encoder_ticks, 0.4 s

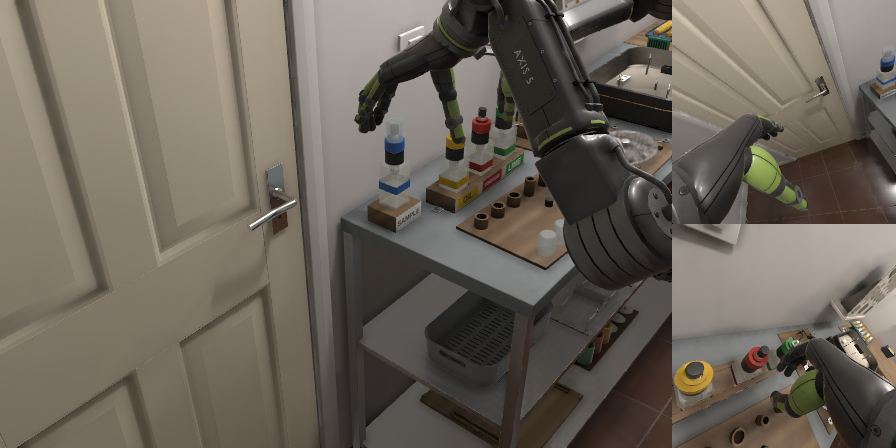R joints 120 40 -121 99 -104 92 -62, 531 -289 198, 3 0 -100, 44 -90 2, 30, tips 15 25 124, 24 70 125, 6 69 125, -10 41 65, -22 40 58. L joints 131 60 -86 91 92 -98 31, 461 339 443, 0 0 -100, -100 0 0, 96, tips 15 12 123, 21 -106 124, 4 -106 125, -13 -107 122, -28 -104 102. Torso joints 458. Base. Camera 116 1093 831, 45 -71 -54, -86 -51 -4
3411,2503,668,3175,867,3099,1347,30,15,25,124,24,70,125,6,69,125,-10,41,65,-22,40,58,3538,2735,1071,3083,3097,938,2400,96,15,12,123,21,-106,124,4,-106,125,-13,-107,122,-28,-104,102,458,0,0,2048

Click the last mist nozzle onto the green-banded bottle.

3355,2528,631,3346,831,3104,1537,30,15,25,124,23,70,125,6,69,125,-10,40,66,-22,39,60,3537,2734,1071,3082,3097,939,2400,96,15,12,123,21,-106,124,4,-106,125,-13,-107,122,-28,-104,102,458,0,0,2048
